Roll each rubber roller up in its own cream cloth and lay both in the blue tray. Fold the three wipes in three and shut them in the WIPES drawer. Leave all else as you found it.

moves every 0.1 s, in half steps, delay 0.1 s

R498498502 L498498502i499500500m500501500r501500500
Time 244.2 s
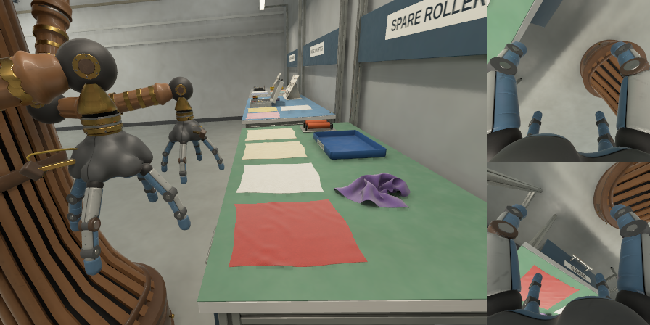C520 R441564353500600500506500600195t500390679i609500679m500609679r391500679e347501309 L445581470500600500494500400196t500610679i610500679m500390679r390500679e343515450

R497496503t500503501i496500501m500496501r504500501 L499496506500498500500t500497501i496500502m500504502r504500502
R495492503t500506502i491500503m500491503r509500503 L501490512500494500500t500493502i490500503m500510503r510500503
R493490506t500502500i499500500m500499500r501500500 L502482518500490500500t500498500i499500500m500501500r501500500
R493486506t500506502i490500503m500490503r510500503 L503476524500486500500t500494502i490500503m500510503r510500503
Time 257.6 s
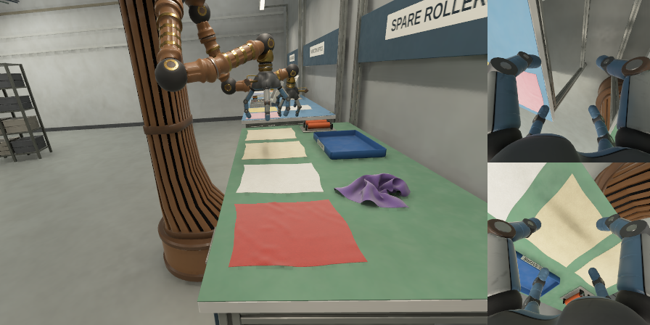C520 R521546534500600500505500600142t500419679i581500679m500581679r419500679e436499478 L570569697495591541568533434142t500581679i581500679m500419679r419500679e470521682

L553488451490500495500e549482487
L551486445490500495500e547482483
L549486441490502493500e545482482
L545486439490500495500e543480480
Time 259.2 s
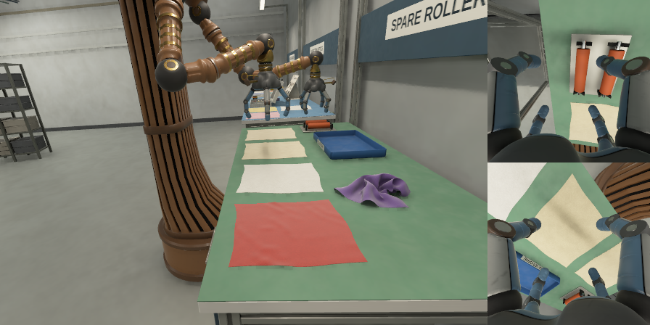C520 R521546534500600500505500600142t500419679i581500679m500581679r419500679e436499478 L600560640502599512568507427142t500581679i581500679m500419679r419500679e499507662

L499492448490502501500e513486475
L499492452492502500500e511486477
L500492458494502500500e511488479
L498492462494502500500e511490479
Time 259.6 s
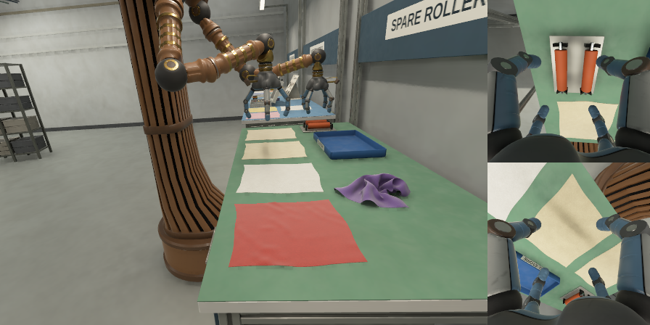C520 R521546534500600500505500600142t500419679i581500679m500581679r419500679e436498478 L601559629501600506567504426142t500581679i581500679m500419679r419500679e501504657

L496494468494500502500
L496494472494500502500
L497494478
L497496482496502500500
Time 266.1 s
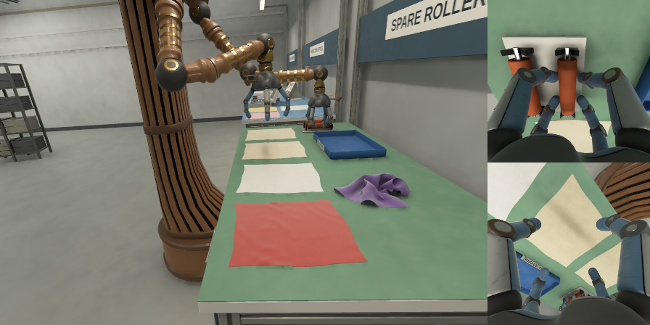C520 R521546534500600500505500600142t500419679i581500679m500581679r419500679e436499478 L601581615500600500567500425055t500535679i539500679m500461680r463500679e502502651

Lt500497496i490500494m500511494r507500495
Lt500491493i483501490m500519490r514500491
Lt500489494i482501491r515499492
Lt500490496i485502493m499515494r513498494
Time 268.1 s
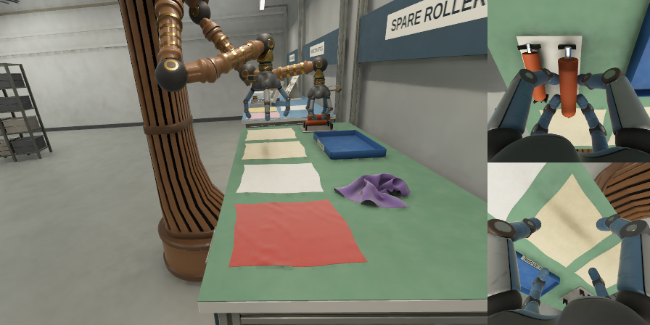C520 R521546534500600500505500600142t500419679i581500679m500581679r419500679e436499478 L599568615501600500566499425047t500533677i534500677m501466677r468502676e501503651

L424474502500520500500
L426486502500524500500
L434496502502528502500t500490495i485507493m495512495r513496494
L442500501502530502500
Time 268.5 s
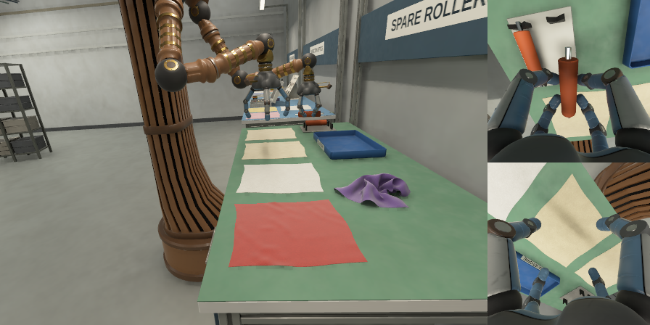C520 R521546534500600500505500600142t500419679i581500679m500581679r419500679e436499478 L586564615502600499554499416047t500533677i534500677m501467676r468502676e489512655

L450502501500532502500
L452502503500532502500
L452500503500532502500
L454500502500532502500
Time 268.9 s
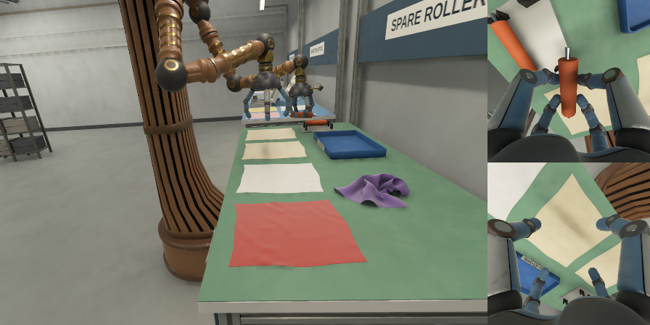C520 R521546534500600500505500600142t500419679i581500679m500581679r419500679e436499478 L574565615501600500530500405047t500533676i534500677m501467677r468501676e481517657

L458500502500532502500i485508493m494512495
L460502502500532502500
L462502502500532500500
L460502502500530500500
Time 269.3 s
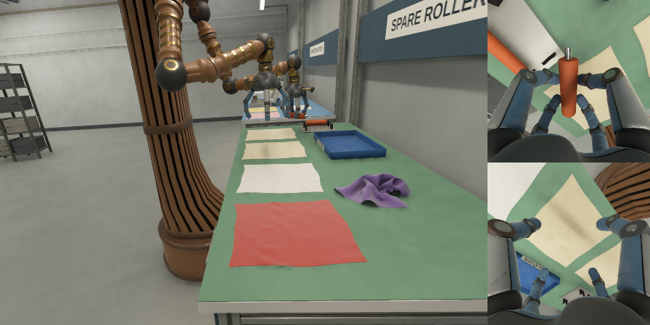C520 R521546534500600500505500600142t500419679i581500679m500581679r419500679e436499478 L565565615501600500506500400047t500533676i534500677m501467677r468502676e474520660

L460502500500530500500
L460502500500532502500
L462502502500532502500t500489495i485509493
L460504502500532500500
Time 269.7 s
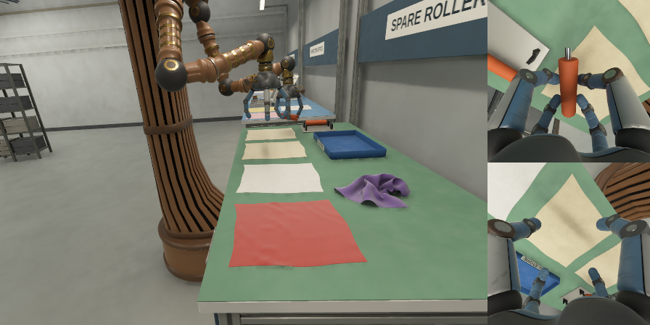C520 R521546534500600500505500600142t500419679i581500679m500581679r419500679e436499478 L556566615501600500481500402047t500533676i534500677m501467677r468502676e467522662

L460504502500532500500
L458504502500530500500
L456504502500530500500
L452506503500532500500
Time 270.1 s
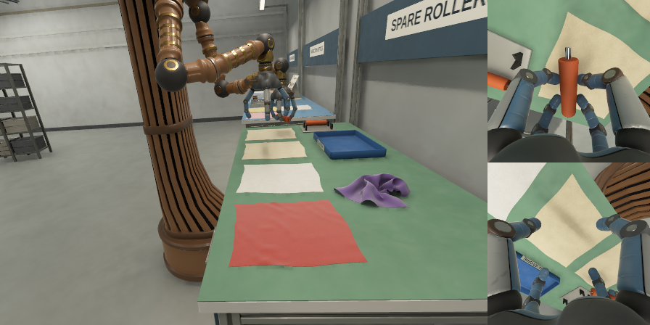C520 R521546534500600500505500600142t500419679i581500679m500581679r419500679e436499478 L549567615501600500461500408047t500533677i534500677m501467677r468502676e460524664

L450506503500532502500
L448506503502532500500i486510493m493511495r513495494
L442510503502528500500
L434514504500522502500
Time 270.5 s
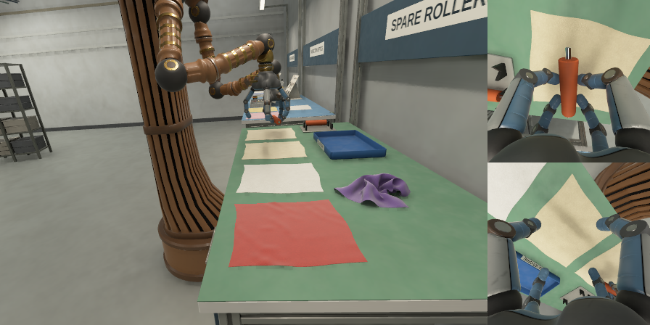C520 R521546534500600500505500600142t500419679i581500679m500581679r419500679e436499478 L537569615501600500437501422047t500533677i534500677m501467677r468501676e451526666

L432520504500516502500
L434526504500512500500
L448530503500510500500
L468530504500508500500
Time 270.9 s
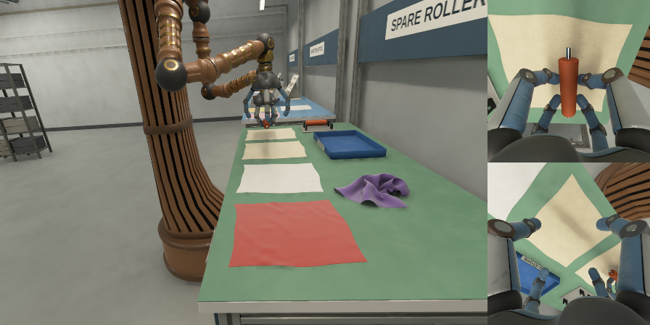C520 R521546534500600500505500600142t500419679i581500679m500581679r419500679e436499478 L523575615501600500428500430047t500533677i534500677m501467677r468501676e438527670

L486530503500506500500
L494528502
L498520500
hold
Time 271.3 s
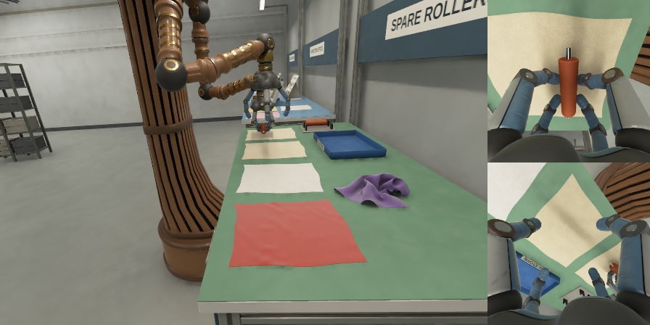C520 R521546534500600500505500600142t500419679i581500679m500581679r419500679e436499478 L520581615500600500426501433047t500533677i534500677m501467677r468501676e433527671

hold
hold
hold
Lt500488494m492511496r514495494
hold
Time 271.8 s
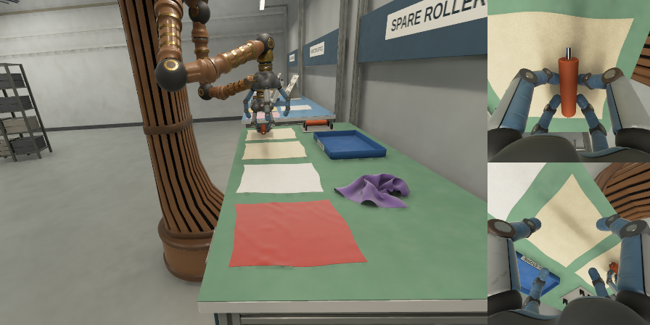C520 R521546534500600500505500600142t500419679i581500679m500581679r419500679e436499478 L520582615501600500426501433047t500533677i534500677m501467677r468501676e433527671

L500500502
hold
hold
hold
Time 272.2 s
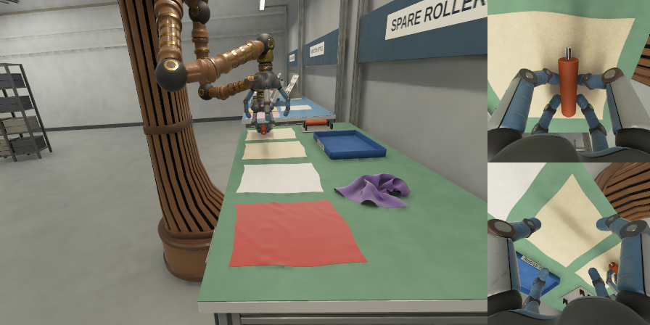C520 R521546534500600500505500600142t500419679i581500679m500581679r419500679e436499478 L520582615501600500426501433047t500533676i534500677m501466677r468501676e433527671

hold
L498500502
L498502502
hold
L498500502
L498502502
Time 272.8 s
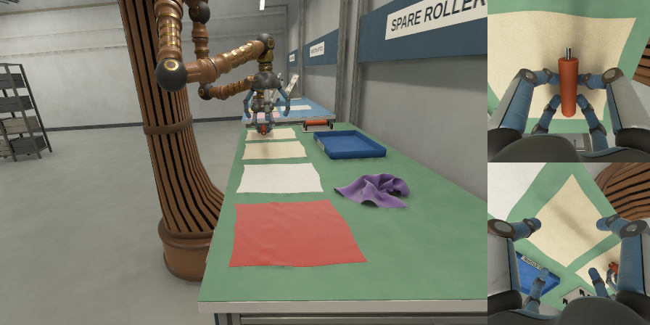C520 R521546534500600500505500600142t500419679i581500679m500581679r419500679e436499478 L520583615501600500426501433047t500533676i534500677m501466677r468501676e433527671

hold
L498500502
L498502502
Lm491511495
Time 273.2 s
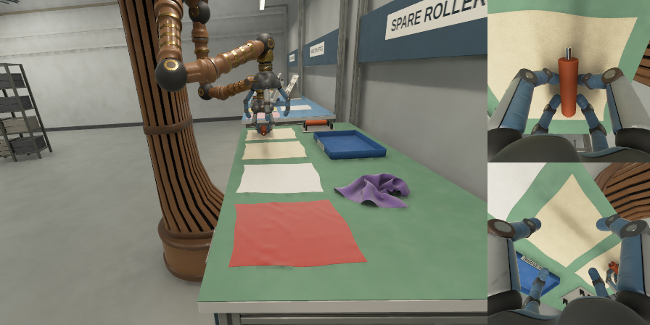C520 R521546534500600500505500600142t500419679i581500679m500581679r419500679e436499478 L520584615501600500426501433047t500533676i534500677m501466677r468501676e433527671

L498500502
L498502502
L498502504498502500500
L498500504
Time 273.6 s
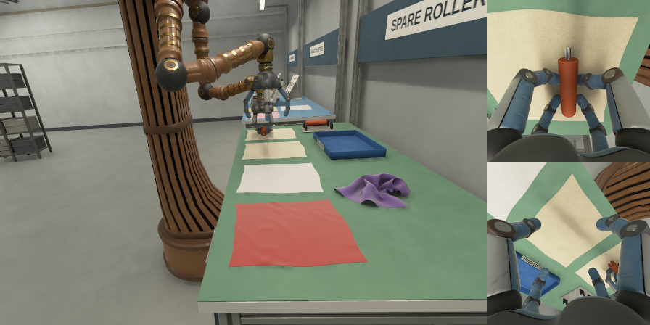C520 R521546534500600500505500600142t500419679i581500679m500581679r419500679e436499478 L520585616500600500426500433047t500533676i534500677m500466677r467501676e432527671

L498500502500500500500
L498502502
hold
hold
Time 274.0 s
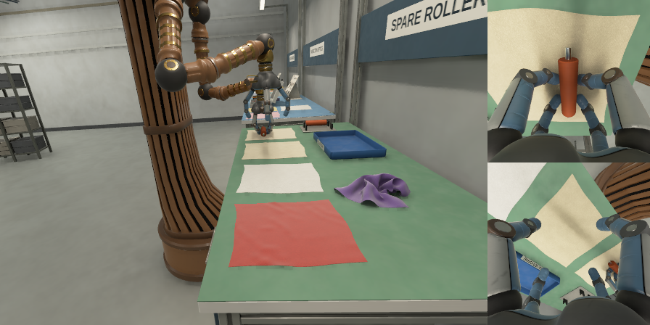C520 R521546534500600500505500600142t500419679i581500679m500581679r419500679e436499478 L520585616500600500426500433047t500533676i534500677m500466677r467501676e432527671

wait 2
L498500500
hold
L498500502
hold
L498502502
hold
L498498502
Li487511494m491511495
hold
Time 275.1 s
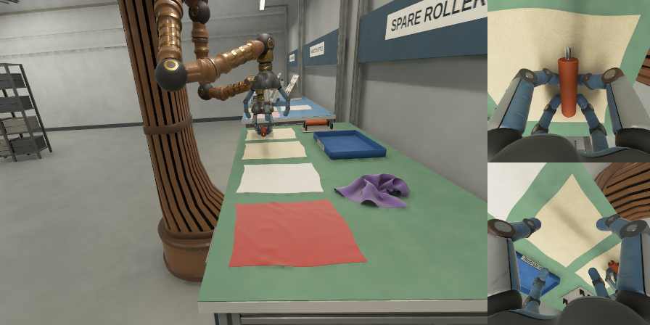C520 R521546534500600500505500600142t500419679i581500679m500581679r419500679e436499478 L520586616500600500426500433047t500533676i534500677m500466677r467501676e432527671

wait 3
Lt500490496i489504496m496509497r512496495
Lt500496498i496503498m497503498r505498498
Lt500501500i501500500m500499500r499500500
Li501501500
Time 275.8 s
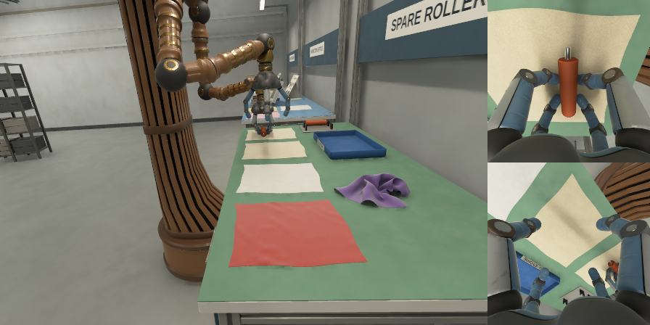C520 R521546534500600500505500600142t500419679i581500679m500581679r419500679e436499478 L520585616500600500426500433048t500533676i535499677m501466677r467501676e432527671

Lt500502500i502501500m499498500r498500500
Lt500502500i502501500m499498500r498499500
Lt500506500i505501500m499493500r493499500
Lt500515502i513501501m499485501r484498502
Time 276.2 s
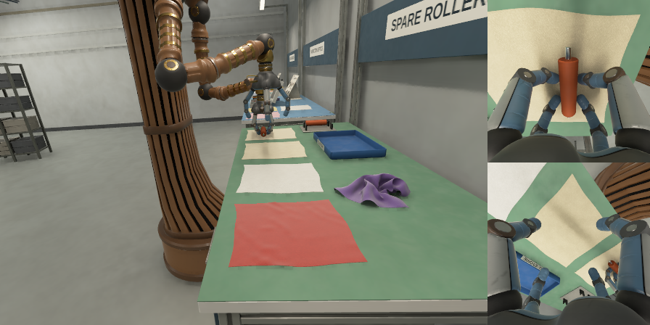C520 R521546534500600500505500600142t500419679i581500679m500581679r419500679e436499478 L520585616500600500426500433053t500536676i537499677m501463677r465502676e432527671

Lt500517502i515501501m499484501r483499502
Lt500512502i512500501r487499502
Lm500494501
hold
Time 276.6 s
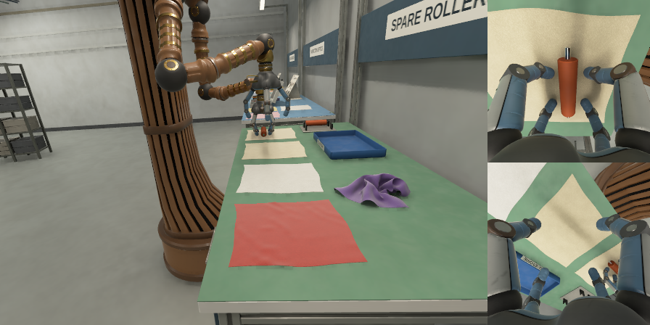C520 R521546534500600500505500600142t500419679i581500679m500581679r419500679e436499478 L520585616500600500426500433086t500553679i552500678m500448678r448500678e432527671

hold
hold
hold
hold
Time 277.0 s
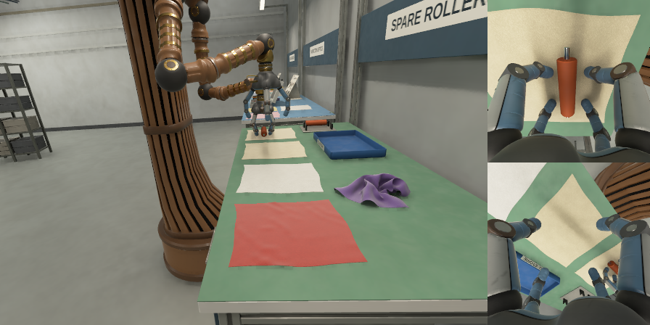C520 R521546534500600500505500600142t500419679i581500679m500581679r419500679e436499478 L520585616500600500426500433088t500553679i553500678m500446679r447500679e432527671

L498482502t500504500i505500500m500496500r495500500
L498462502t500503500i503500500m500497500r497500500
L498448500t500508500i508500500m500492500r492500500
L498446502500496502500t500502500i502500500m500498500r498500500
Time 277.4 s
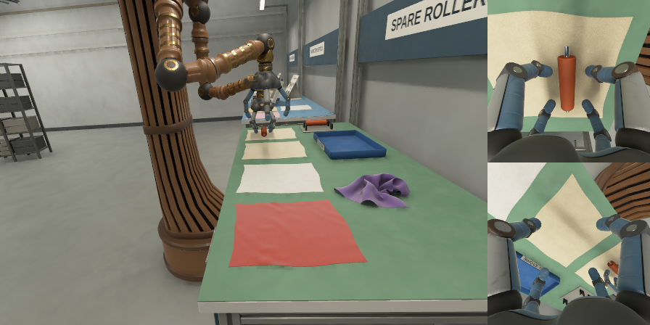C520 R521546534500600500505500600142t500419679i581500679m500581679r419500679e436499478 L520580616501600500426500433094t500557679i556500678m500444679r444500679e432527671

L498458506500484502500t500506500i507500500m500493500r493500500
L496472508500474500500t500502500i503500500m500498500r497500500
L493478514500470500500t500508500i508500500m500492500r492500500
L489480523500468502500t500502500i502500500m500498500r498500500
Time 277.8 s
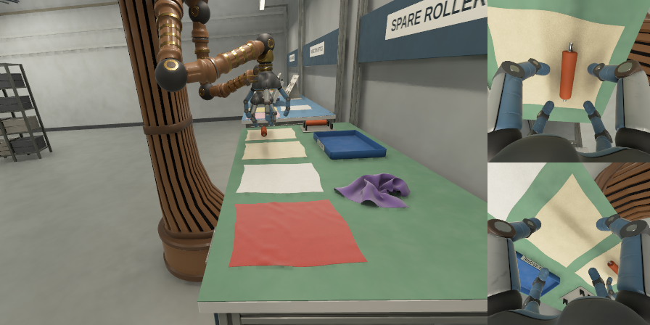C520 R521546534500600500505500600142t500419679i581500679m500581679r419500679e436499478 L520572617500600500436500424104t500562679i562500678m500438679r438500679e434527671

L488482529500468502500t500507500i507500500m500493500r493500500
L486484535500468500500t500502500i503500500m500497500r497500500
L484488541502470500500t500507500i508500500m500492500r492500500
L483490547502470500500t500502500i502500500m500498500r498500500
